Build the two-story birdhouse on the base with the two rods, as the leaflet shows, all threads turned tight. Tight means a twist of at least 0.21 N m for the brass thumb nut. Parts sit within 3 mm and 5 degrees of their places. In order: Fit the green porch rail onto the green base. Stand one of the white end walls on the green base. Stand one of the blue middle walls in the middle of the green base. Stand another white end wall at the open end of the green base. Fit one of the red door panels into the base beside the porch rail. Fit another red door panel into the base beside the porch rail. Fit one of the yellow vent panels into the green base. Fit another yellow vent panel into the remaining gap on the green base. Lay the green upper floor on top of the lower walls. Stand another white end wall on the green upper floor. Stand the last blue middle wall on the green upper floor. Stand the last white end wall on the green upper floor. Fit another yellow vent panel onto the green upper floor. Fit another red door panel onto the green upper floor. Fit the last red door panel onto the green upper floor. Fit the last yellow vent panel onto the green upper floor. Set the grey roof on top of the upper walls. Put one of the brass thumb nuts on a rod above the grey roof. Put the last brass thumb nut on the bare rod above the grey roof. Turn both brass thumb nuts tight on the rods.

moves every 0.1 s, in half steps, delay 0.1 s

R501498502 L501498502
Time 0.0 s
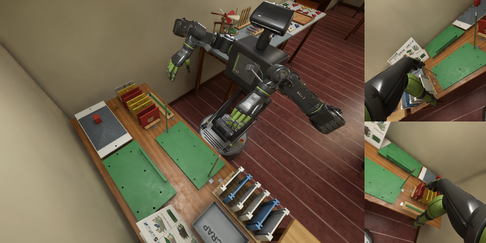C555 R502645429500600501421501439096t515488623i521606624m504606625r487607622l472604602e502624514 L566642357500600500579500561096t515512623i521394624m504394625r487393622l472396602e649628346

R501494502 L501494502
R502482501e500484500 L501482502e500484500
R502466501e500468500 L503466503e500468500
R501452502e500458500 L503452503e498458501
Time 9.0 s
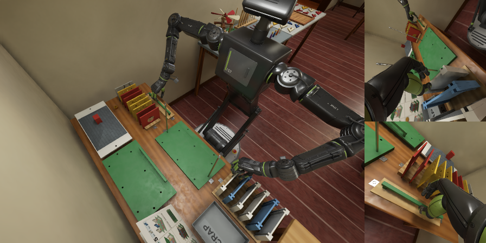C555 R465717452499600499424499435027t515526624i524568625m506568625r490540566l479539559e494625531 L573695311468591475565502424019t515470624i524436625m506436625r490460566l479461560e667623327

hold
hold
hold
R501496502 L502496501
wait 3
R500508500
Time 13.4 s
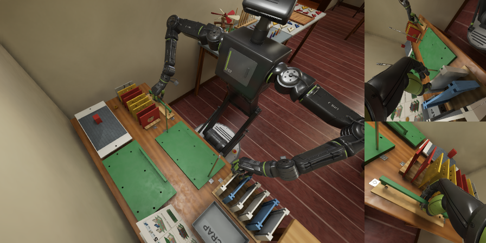C555 R467721450500600499424499436007t515534624i524556625m506557625r490541557l478541552e492627528 L573694311468591475565502424019t515470624i524436625m506436625r490460566l479461560e667622327

R577498414
R585498405
R587496405502500499500r500502499e459556405
R587494407e465558391
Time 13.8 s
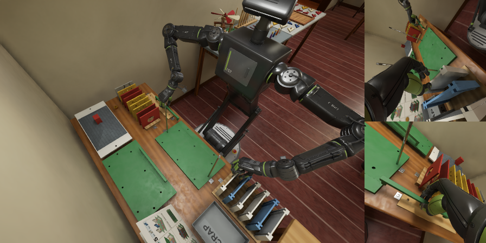C555 R479720435500600499424499436007t515535624i524557625m506557625r490541557l478542551e485636516 L573695311468591475565502424019t515470624i524436625m506436625r490460566l479461560e667622327

R588490409e474558387
R589490413499500498500e487558381
R589490413501500498500e500558376
R587496413e514556372
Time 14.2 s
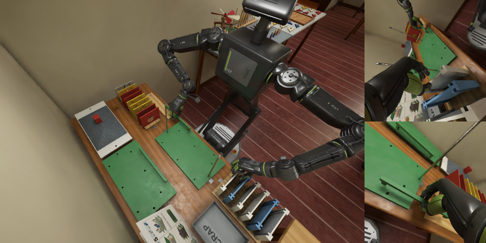C555 R501719412501600499424500436007t515535624i524557625m506557625r490543556l478542551e479649492 L573695311468591475565502424019t515470624i524436625m506436625r490460566l479461560e667623327

R587502413e526552371
R589504413499498498500e539546374
R587500413e550540383
R579500421e554530397
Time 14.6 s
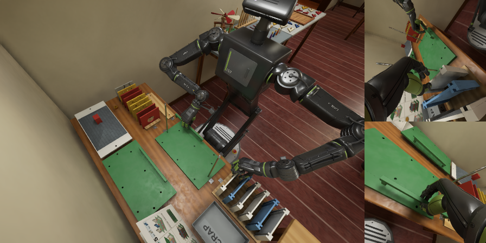C555 R520719392502600501424502435007t515535624i524557625m506557625r490543556l478542551e484660464 L573695311468591475565502424019t515470624i524436625m506436625r490460566l479461560e667623327

R566500435500500500500
R547500452
R531502469
R517502485
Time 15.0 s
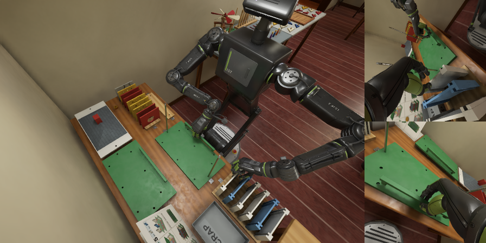C555 R534719377502600501424502435007t515535624i524557625m506557625r490543556l478542551e494666445 L573695311468591475565502424019t515470624i524436625m506436625r490460566l479461560e667622327

R507502494
hold
R501500502
hold
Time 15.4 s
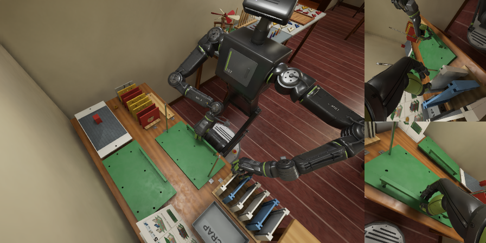C555 R537720374502600501424502435007t515535624i524557625m506557625r490543556l478542551e497667443 L573695311468591475565502424019t515470624i524436625m506436625r490460566l479461560e667622327

hold
R501498502
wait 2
R501504504501500498500
R499510504501502496500
R499510504
R501508504499500498500
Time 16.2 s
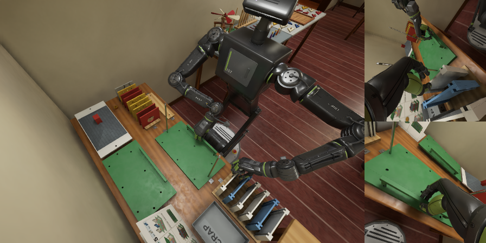C555 R537721375504600501424504436007t515535624i524557625m506557625r490543556l478542551e497667443 L573695311468591475565502424019t515470624i524436625m506436625r490460566l479461560e667622327

R501504504
hold
hold
R501498502
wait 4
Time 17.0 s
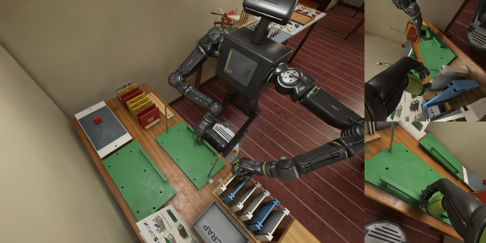C555 R537723375505600501424504436007t515535624i524557625m506557625r490543556l478542551e497668444 L573695311468591475565502424019t515470624i524436625m506436625r490460566l479461560e667622327

hold
R501498504
hold
hold
R499498502
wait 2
R499502502501502498500
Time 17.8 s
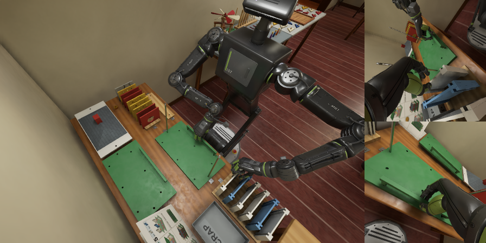C555 R537723375505600501424504436007t515535624i524557625m506557625r490543556l478542551e497668444 L573695311468591475565502424019t515470624i524436625m506436625r490460566l479461560e667622327

R499506502
R499508502
R501508502
R501508502e499498496
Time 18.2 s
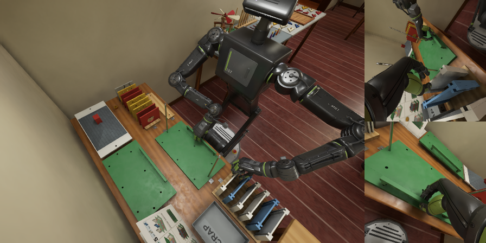C555 R536724375506600502423506436007t515535624i524557625m506557625r490543556l478542551e497669445 L573695311468591475565502424019t515470624i524436625m506436625r490460566l479461560e667622327

R501508504
R499504502
hold
hold
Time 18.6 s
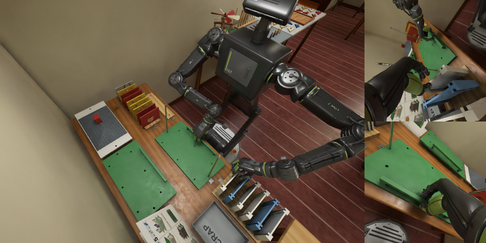C555 R537726375506600502423506436007t515535624i524557625m506557625r490543556l478542551e497669444 L573695311468591475565502424019t515470624i524436625m506436625r490460566l479461560e667622327

hold
L497508503499502498500
L497520503
L497530503
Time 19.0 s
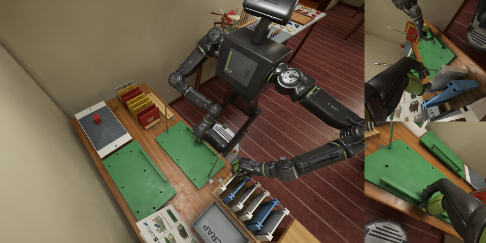C555 R537726375506600502423506436007t516535624i524557625m506557625r490543556l478542551e497669444 L573696311469592475565501424019t515470624i524436625m506436625r490460566l479461560e667623327

L497534503498500499500
L499534502
L501530504
L501520504
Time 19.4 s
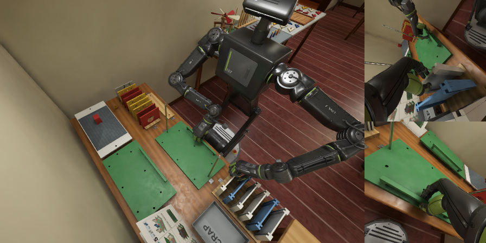C555 R537726375506600502423506436007t516535624i524557625m506557625r490543556l478542551e497669444 L573703311469592474565500424019t515470624i524436625m506436625r490460566l479461560e664625325

L501508502
hold
L499498502
hold
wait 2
